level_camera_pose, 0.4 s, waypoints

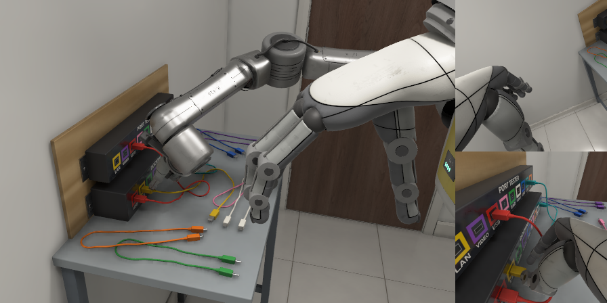R -156 516 829, -54 82 15, 27 0 96, 4, tips 16 37 132, 17 66 134, 7 48 68, -11 47 60. L 97 189 286, 0 100 0, 100 0 -8, 104, tips 9 10 133, 25 -112 135, 6 -113 135, -11 -113 131. Base. Camera 585, 2 46 89, 100 -4 0
R461629457446582515527500596004t500500500i500500500m500500500r500500500 L524547321500600500600500492104t500500500i500500500m500500500r500500500 B500500500

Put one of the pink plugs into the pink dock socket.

R471614456450583526547500588010t499495501i500503501m500498507r500498508 L524547321500600500600500491104
